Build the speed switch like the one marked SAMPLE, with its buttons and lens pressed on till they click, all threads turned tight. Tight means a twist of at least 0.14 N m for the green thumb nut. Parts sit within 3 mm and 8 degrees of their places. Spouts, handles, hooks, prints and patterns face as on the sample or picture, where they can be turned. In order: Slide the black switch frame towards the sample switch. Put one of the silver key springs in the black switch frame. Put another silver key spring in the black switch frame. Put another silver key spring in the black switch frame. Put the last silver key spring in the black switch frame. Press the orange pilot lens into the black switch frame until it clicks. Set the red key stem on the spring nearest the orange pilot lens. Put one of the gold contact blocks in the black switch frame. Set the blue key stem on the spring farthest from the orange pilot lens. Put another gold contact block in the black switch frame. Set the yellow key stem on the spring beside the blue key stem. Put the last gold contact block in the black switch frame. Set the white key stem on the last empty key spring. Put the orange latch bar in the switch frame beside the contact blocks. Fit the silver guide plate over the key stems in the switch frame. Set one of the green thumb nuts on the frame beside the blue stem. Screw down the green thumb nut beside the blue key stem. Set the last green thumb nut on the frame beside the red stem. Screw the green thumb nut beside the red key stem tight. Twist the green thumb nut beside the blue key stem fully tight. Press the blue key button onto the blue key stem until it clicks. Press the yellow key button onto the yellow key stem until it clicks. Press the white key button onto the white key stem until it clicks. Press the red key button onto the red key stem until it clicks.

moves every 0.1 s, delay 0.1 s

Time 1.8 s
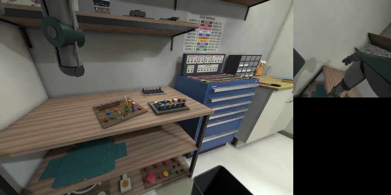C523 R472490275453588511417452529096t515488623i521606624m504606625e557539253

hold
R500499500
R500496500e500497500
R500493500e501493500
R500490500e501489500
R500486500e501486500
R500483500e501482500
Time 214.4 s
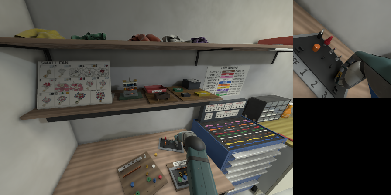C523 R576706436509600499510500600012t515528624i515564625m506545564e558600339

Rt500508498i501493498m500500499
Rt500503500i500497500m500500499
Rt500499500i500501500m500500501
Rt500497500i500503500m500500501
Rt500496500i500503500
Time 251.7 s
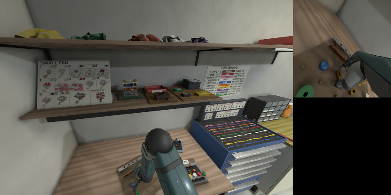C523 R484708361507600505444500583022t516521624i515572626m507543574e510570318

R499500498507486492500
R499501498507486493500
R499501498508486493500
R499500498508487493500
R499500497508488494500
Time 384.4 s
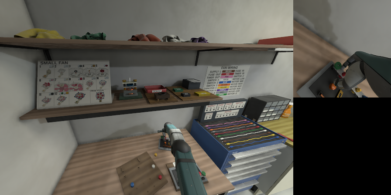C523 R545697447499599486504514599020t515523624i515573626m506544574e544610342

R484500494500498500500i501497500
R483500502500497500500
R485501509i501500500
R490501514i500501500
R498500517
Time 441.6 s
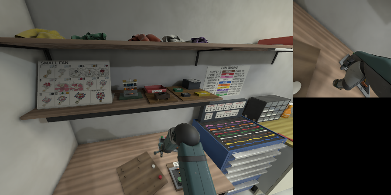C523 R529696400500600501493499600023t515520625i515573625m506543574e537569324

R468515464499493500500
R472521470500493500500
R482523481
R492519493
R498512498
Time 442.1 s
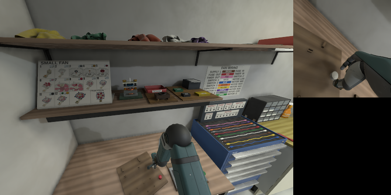C523 R515705384500600501482499598023t515520625i515573625m506543574e529570324

R499506500
R499502500500500500500
hold
hold
hold
hold
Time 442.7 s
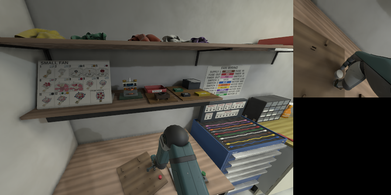C523 R514708383500600500482500598023t515520625i515573625m506543574e528573326

Rt500503499i500499500
R499500501t500508499i500495500m500500498
Rt500506500i500496500m500501500
Ri500496500
Rt500503500i500496500
Rt500504500i500496500m500500501
Rt500504500i500496500
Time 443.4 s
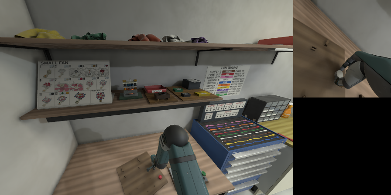C523 R513708383500600500482500598014t515527624i515568625m506544574e528573326

Rt500504500i500496500
Rt500503499i500496499m500500499
Rt500508497i501491497m500500497
Rt501514495i502485495
R500499500m500500497
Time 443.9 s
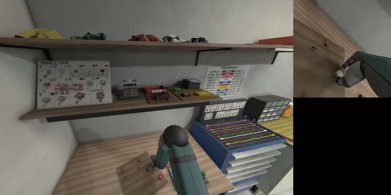C523 R513708383500600500482500598010t515529624i515565625m506544573e528573326

R500490500t501515496m500500497
R502479503m500500497
R511474515500503500500m500500497
R521476529500505500500m500500497
R528482541499507500500
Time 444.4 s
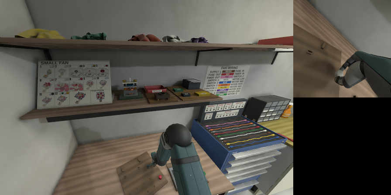C523 R515701386500600500483500599009t515530624i515565625m506544569e530568323

R532486545500507500500m500500497
R533488546500507500500
R533489545500507500500m500500497
R533489545501506500500
R533488546501506500500
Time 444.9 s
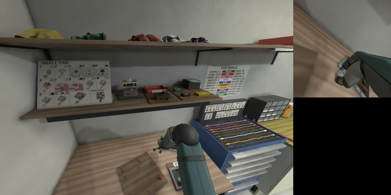C523 R531693409500600499496501600009t515530624i515565625m506544565e538571326

R533488546500506500500m500501499
R533488546500505500500
R533489545501504499500
R533490545501504500500
R531495544501505500500
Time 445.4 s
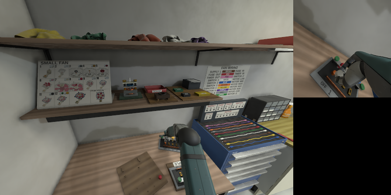C523 R549687434500600499506501600009t515530624i515565625m506545563e546583334

R529502540501504500500
R518511525
R508516510
R502512503
R501506501
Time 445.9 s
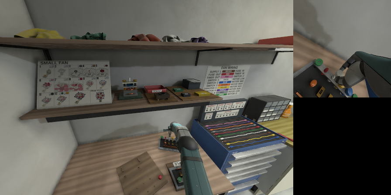C523 R560690450500600499512501599009t515530624i515565625m506545563e551603340

R500502500501500500500
R500501500
hold
hold
hold
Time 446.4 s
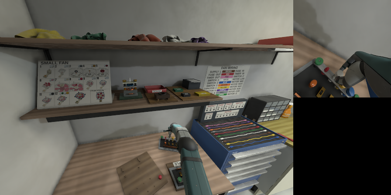C523 R560691451500600500512500599009t515530624i515565625m506545563e551604341

R499503499
R498507498
R499509498
R500508499
hold
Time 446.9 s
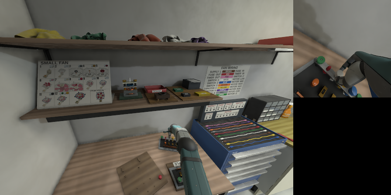C523 R560694450500600500512500599009t515530624i515565625m506545563e551605341

R500501500
hold
hold
Rt502523491i504478492m500500501
R500501500t503534484i506467485
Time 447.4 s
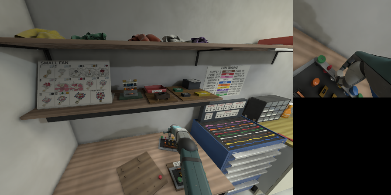C523 R560695450500600500512500599009t515530624i515565625m506545563e551606341

R500504500t503535484i506467484
R500509500t504534484i506466483m500500499
R500511500
R500512499
R500512499
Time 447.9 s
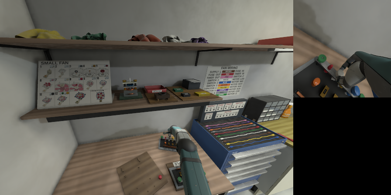C522 R560697451500600501512499599007t514533623i516564624m507545563e551608342

hold
hold
R500505499
R500499499
R500498499
R500498499
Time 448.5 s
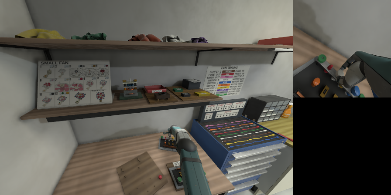C523 R560697450500600500512500599007t513532623i516564624m507545563e551607341

hold
hold
Rt503518494i503482494
R500500500t499500500i500499500
Rt500498500i500502500
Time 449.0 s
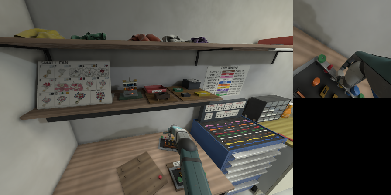C523 R560696450500600500512500599007t513532623i516564624m507545563e551607341

R500499500t500496500i499504500
R500490499i500503500
R498480496t501500500i500500499
R493479482500499500500t501493500i500504500m500499504
R486485465i500503501m500499506
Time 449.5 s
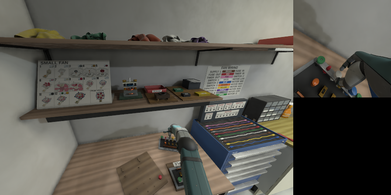C523 R560692450500600500512500599014t513528624i516568625m507545563e550603340

R482495454500498500500t501493501i499504501m500500506
R480503449499498500500m500500506
R479508448499497500500i500501500m500500506
R479508448499497500500t501500500m500499504
R479508448499497500500m500500502
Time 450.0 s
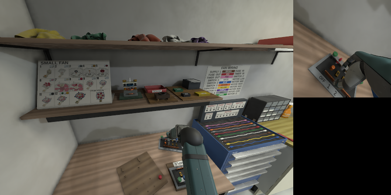C523 R550690426500600501508499600023t514521624i515572625m507544571e547579331

R479508448499497500500m500500501
R478508448499496500500
R479508449499496500500
R479508448499496500500
R478508448499496500500
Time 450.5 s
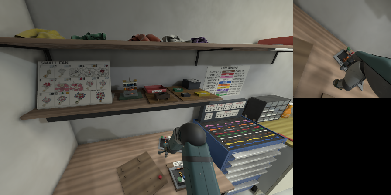C523 R539694398500600501501499600022t515521624i515573625m507543574e542567322

R478508449499495500500
R479509450499495500500
R480515452499495500500
R482520458500495500500
R488522474
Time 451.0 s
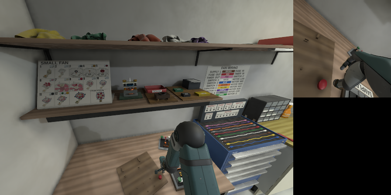C523 R528699370500600500492500600022t515521624i515573625m507543574e536562318

R494521490499499500500
R498514498
R499507500500500500500
hold
hold
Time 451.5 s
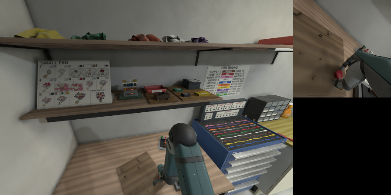C523 R525708363500600500489500599022t515521624i515573625m507543574e534568323

R500500500
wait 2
Rt500502500i500498500
R500500501t500507499i500493499m500500499
Rt500505500i500495500m500500501
Rt500504500i500496500
Rt500502500i500497500
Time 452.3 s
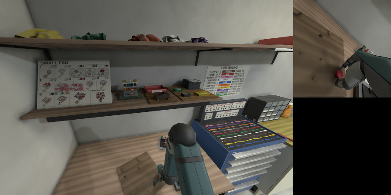C523 R525708363500600500489500599015t515526624i515568625m507543573e534568323

Rt500503500i500496500
Rt500503500i500496500
Rt500503500i500498500
Rt500504499i500496499m500500499
Rt500509497i501490497m500500497
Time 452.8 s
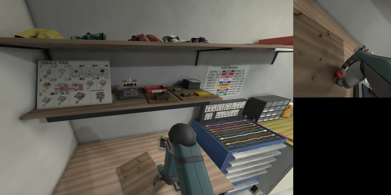C523 R525708363500600500489500599012t515528624i515565626m507543575e534568323

Rt501514496i502485495
R500498500m500500497
R500489500t501514496i502486496m500500497
R501480503m500500497
R505476517500502500500t501515496m500500497
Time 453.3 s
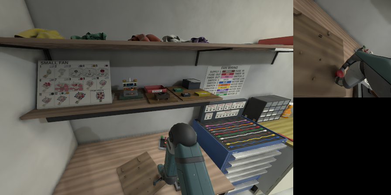C523 R525706363500600500489500599010t515529624i515563625m507544571e534567322

R510477534500503500500m500500497
R513482546500504500500
R515487551500504500500t501514496m500500497
R515490553500504500500
R516490553500504500500m500500497
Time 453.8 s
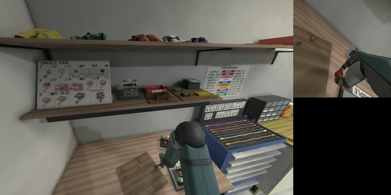C523 R530696382500600500494500600009t515529624i515563625m507544567e538562318

R516490553500504500500
R516490553500503500500
R516490552501503500500m500501499
R516489553501503500500
R516489552501502500500
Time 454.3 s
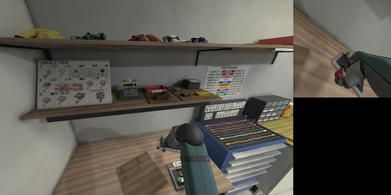C523 R538691411500600499501501600009t515529624i515563625m507544564e541570325

R516490553501502500500
R516490553501502500500
R516491553501502500500
R515496551501502500500
R513504546
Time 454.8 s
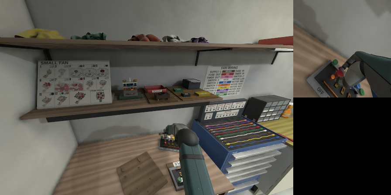C523 R547685439500600499505501600010t515529624i515563625m507545563e545587335

R509512529
R504517511
R501512502
R500506501
R500502501501500500500
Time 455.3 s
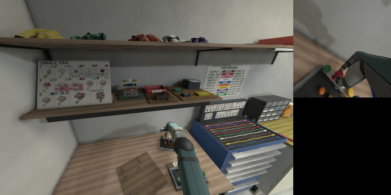C523 R551691452500600499507501600010t515529624i515563625m507545563e547606342

hold
R500500500
hold
hold
hold
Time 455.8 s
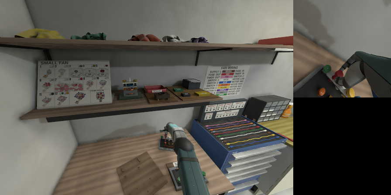C523 R551691453500600500507500600010t515529624i515563625m507545563e547606342

R500503499
R500506499
R500508499
R500507499
hold
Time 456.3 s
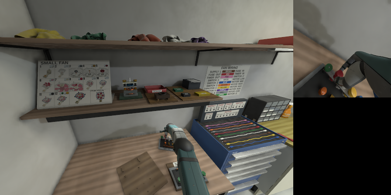C523 R551694452500600500507500600010t515529624i515563625m507545563e547607342

R500501500
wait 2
R500500500
Rt502523492i504477491
R500501500t503534485i506467484
R500505500t504535484i507466483
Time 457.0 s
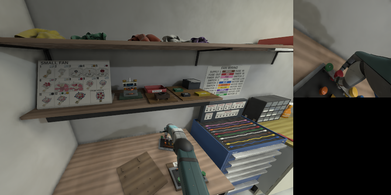C523 R551695452500600500507500600010t515529624i515563625m507545563e547608342

R500509500t504536484
R500511500i506465482
R500511499
R500511499
hold
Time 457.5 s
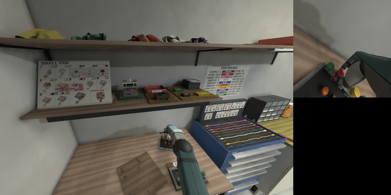C522 R551697453500600501507499600007t514531623i516563625m507545563e547610343

hold
R499504498
R499498498
R499497499
hold
